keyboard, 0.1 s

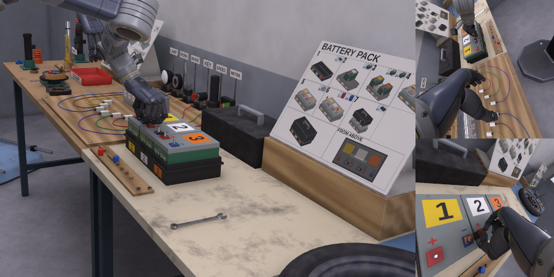R -139 428 1337, 0 100 0, 93 0 -36, 0, tips 18 36 105, 19 56 108, 7 46 63, -10 43 56, -22 42 51. L -394 283 1647, -19 97 18, -69 -26 67, 85, tips 15 3 124, 21 -97 125, 4 -97 125, -12 -98 122, -27 -94 107. Base. Camera 534, 2 32 95, 100 -6 0

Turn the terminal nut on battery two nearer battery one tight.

R> a1 e5 x1
